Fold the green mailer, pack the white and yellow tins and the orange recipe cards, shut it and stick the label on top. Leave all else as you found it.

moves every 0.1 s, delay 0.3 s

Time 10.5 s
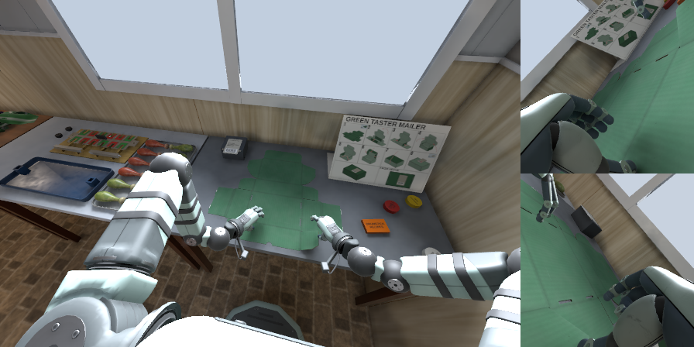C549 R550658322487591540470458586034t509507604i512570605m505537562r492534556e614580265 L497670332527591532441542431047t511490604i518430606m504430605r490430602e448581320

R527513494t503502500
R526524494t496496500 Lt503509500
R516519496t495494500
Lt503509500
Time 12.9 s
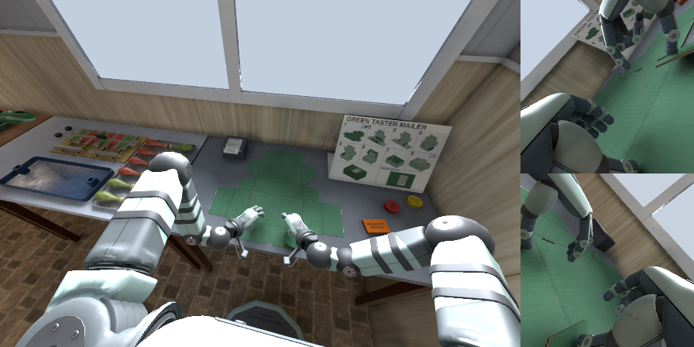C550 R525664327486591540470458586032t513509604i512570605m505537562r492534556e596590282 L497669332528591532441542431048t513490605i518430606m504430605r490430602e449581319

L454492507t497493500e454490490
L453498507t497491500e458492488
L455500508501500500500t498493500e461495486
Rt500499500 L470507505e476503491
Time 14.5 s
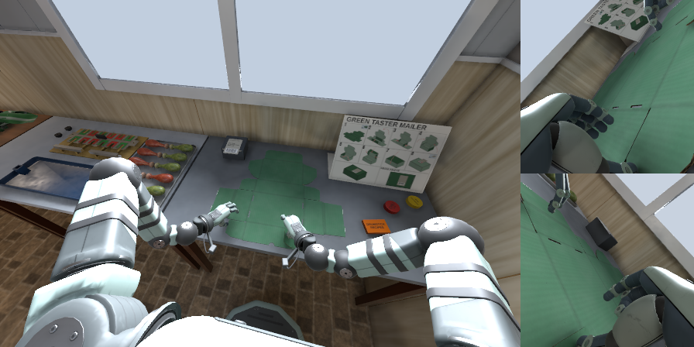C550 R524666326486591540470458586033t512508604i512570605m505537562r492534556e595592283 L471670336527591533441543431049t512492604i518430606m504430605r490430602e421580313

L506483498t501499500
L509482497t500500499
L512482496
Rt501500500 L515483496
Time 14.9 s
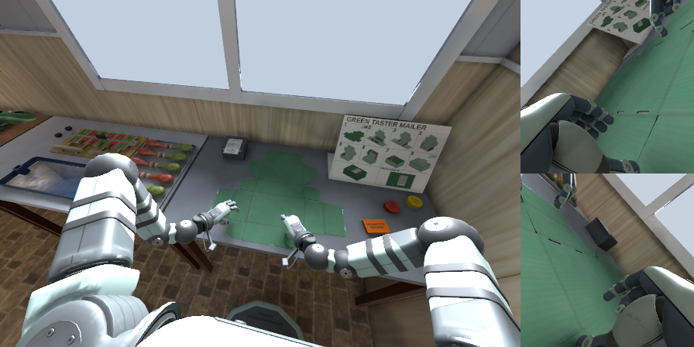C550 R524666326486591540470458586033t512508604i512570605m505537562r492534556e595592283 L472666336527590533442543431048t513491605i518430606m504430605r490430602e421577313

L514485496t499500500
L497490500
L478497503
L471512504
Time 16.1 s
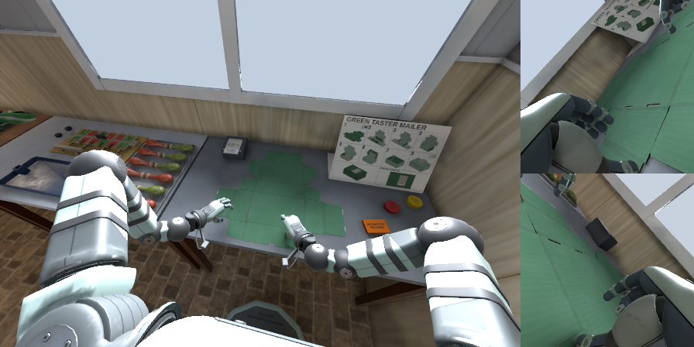C550 R524666326486591540470458586032t513508604i512570605m505537562r492534556e595592283 L466664337527590533441543431048t513491604i518430606m504430605r490430602e417573311

R501500498
hold
Rt499500500
hold
hold
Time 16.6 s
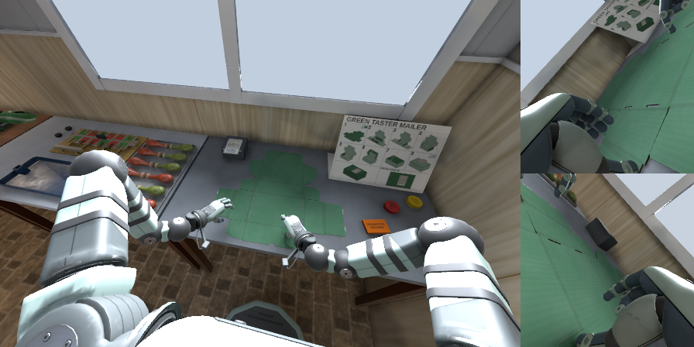C550 R524666326486591540470458586031t513510605i512570605m505537562r492534556e595592283 L467664337527590533441543431048t513491604i518430606m504430605r490430602e417573311

R501502499t499499499 L504507498
R501503499t499498499 L507516497
L506517497
L505512498
Rt499497500 L508505498
Rt499496500 L511501497
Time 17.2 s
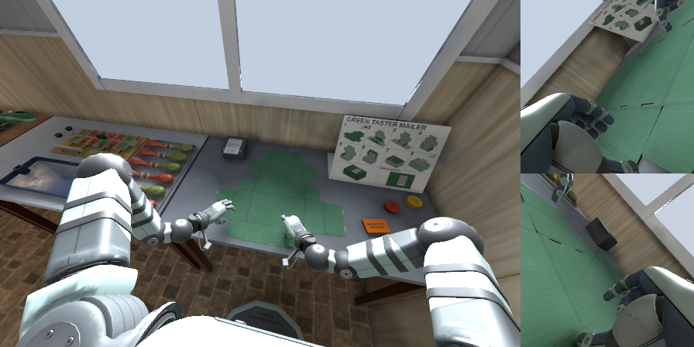C550 R524667326486591540470458586030t513511604i512570605m505537562r492534556e595592283 L468667337527590533441543431048t513491604i518430606m504430605r490430602e418577312

L509499497
L504498498
Rt499496501 L502497499t504500500
L501496499t505499500
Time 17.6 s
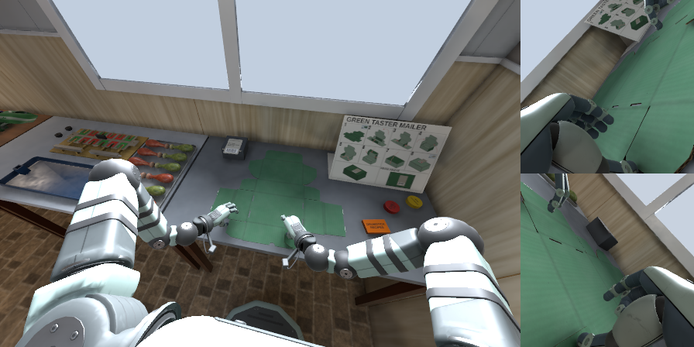C550 R524667326486591540470458586031t512510604i512570605m505537562r492534556e595592283 L472671336527590533441543431049t510491604i518430606m504430605r490430602e421581313

L502494499
Rt500495500 L503491499t506498501
Rt500495500 L504487498
L507483498t507497501
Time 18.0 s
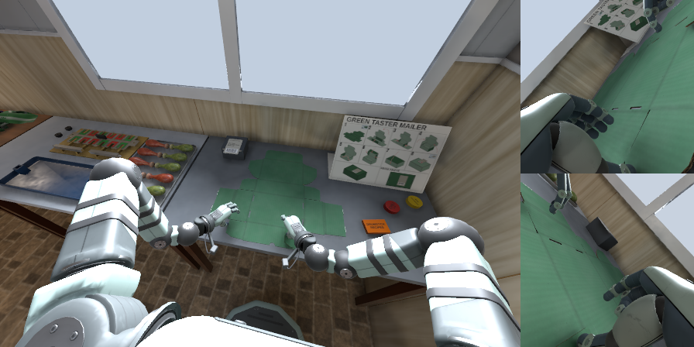C550 R524667326486591540470458586031t512510604i512570605m505537562r492534556e595592283 L472670336527590533441543431050t509492604i518430606m504430605r490430602e421580313

L510481497
Rt501495500 L514480496t508496500
Rt502495500 L517482496t508495500
L517485496t509494500
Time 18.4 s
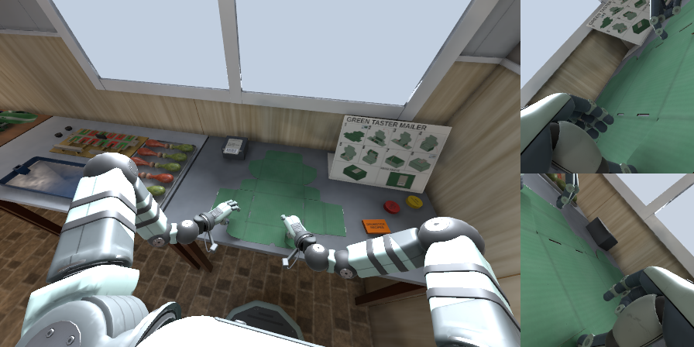C550 R525666326486591540470458586031t512509605i512570605m505537562r492534556e595592283 L473665336527590533441543431051t510494605i518430606m504430605r490430602e421575313

Rt503496500 L500490499
R500503499t504496500 L482498503t510493500
L472513505t503498500
Rt504495500 L473524504t496502500
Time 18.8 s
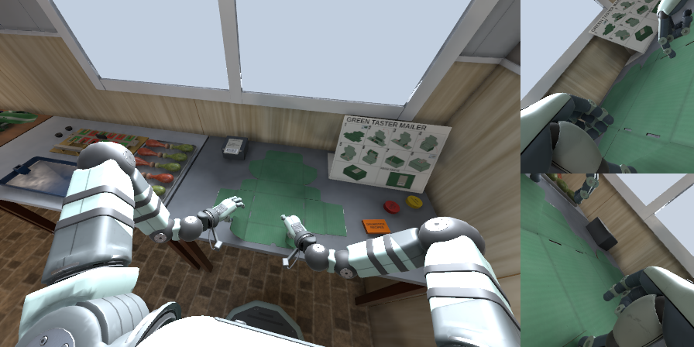C550 R525666327486591540470458586032t510509604i512570605m505537562r492534556e595592283 L479657335527591533441542431051t509494604i518430606m504430605r490430602e423569314

L484519502t495503500
L495507500t495503500
Rt505496501
hold
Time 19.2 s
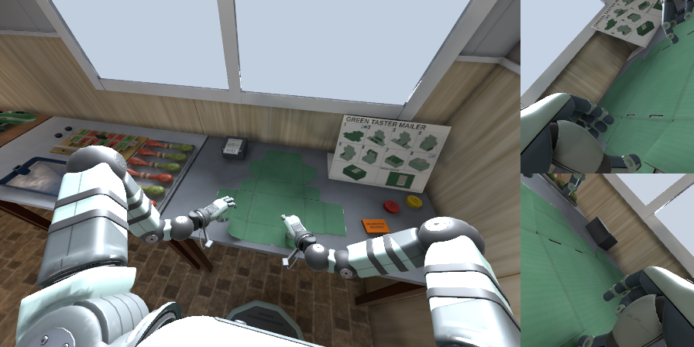C550 R524666326486591540470458586032t511509604i512570605m505537562r492534556e595592283 L469662337527590533441543431046t517489605i518430606m504430605r490430602e418571312

Rt505496501 L501501499
L505512498500499500500
Rt506496500 L511521496
L518516495500499500500
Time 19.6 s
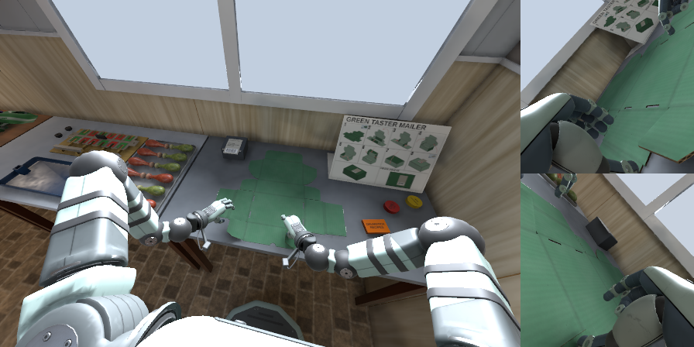C550 R524666326486591540470458586032t511509605i512570605m505537562r492534556e595592283 L468664337527590533441543431049t513491605i518430606m504430605r490430602e417573312

L523502495
Rt507496500 L523484495
L523470495t502499500
L529469494t503498500
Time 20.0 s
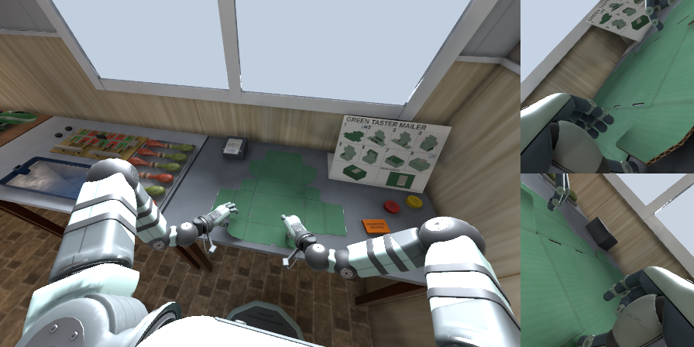C550 R525666326486591540470458586032t511509605i512570605m505537562r492534556e595592283 L472670336527590533442543430049t513491605i518430606m504430605r490430602e420581313

Rt507496500 L534476493
Rt507496500 L538489492
L537504492t502499500
L531516494
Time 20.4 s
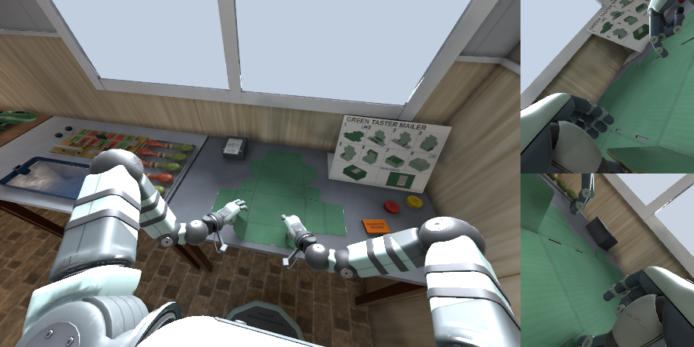C550 R525666327486591540470458586032t512509604i512570605m505537562r492534556e595592283 L485659333527590533442543430049t512492604i518430606m504430605r490430602e427573316

Rt507496500 L525522495t502499500
Rt507496501 L516521496
L508516498t502499500
L502509499
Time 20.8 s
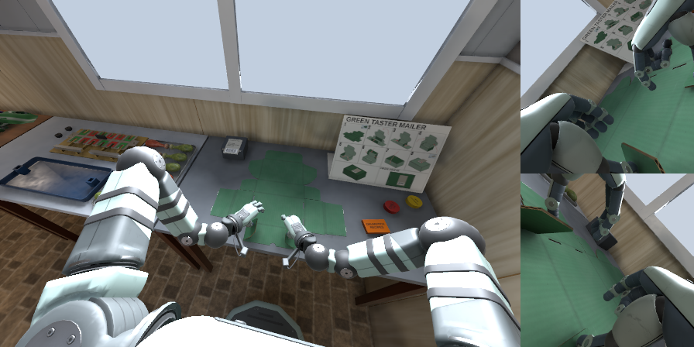C550 R524666326486591540470458586032t512509604i512570605m505537562r492534556e595592283 L498661331527590533442543430049t512492604i518430606m504430605r490430602e436577318

R499501498 L499501499
R505490498500499500500e510493495 L495490500
R512477498500498500500 L492478501
R517467497t499499499 L487469500
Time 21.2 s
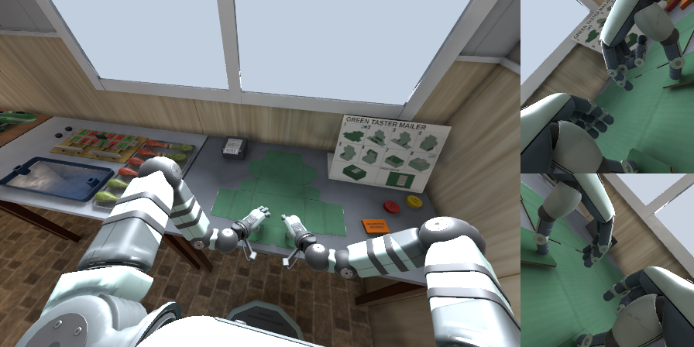C550 R525666327486591540470458586032t513509605i512570605m505537562r492534556e595592283 L503668330527590533442543430047t513490604i518430606m504430605r490430602e441584319

R520465496t495502499 L483466502t499501501
R526465504t494503499 L485465513t499501500
R531470515 L491469525
R534482528 L500482536t499500500
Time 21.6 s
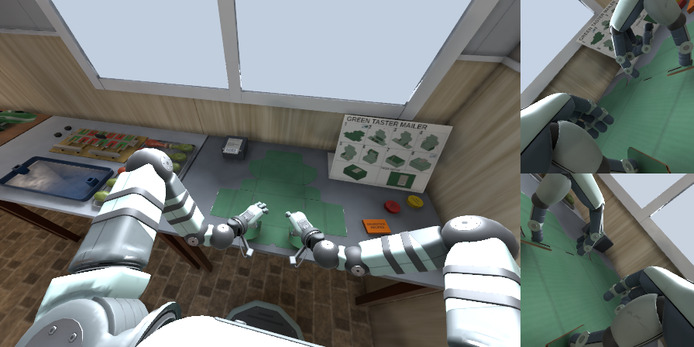C550 R530655325486591539468458585035t518506605i512570605m505537562r492534556e604580277 L499657331527590533442543430047t514490604i518430606m504430605r490430602e435571317

R534495537e506488491 L509495543t499500500
R533502541 L514502546
R532504543 L515504546
R530504542 L514506544
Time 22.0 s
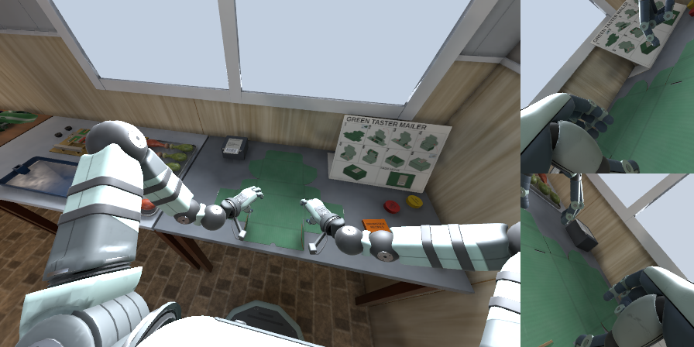C549 R542645333486591540468458585033t513508604i512570605m505537562r492534556e610569271 L496647342527590533442543430048t513491604i518430606m504430605r490430602e435557315

R528506540 L512508543
R526512540 L512514541500500500500
R523520539 L511522538
R519529536 L509530534
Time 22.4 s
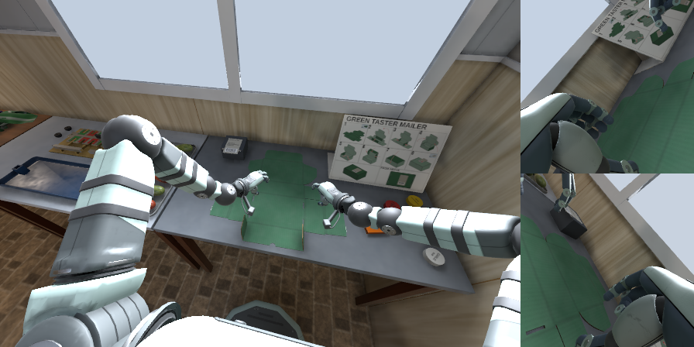C550 R556647351485591539468458585032t513508604i512570605m505537562r492534556e609568271 L502649361527590533442543430048t513491605i518430606m504430605r490430602e442556316

R514534530 L507533528
R507530517501501500500 L503527515
R501521505 L500519503
R499514498 L499513498
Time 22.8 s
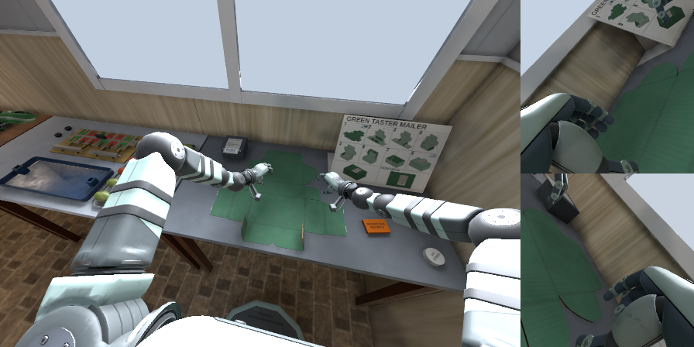C550 R566656368485591539468458585032t513508604i512570605m505537562r492534556e602577279 L507659379527591532442542430048t513491605i518430606m504430605r490430602e450569318

R497510498 L500510498
R493506500
R488502502 L499504499
R491499502
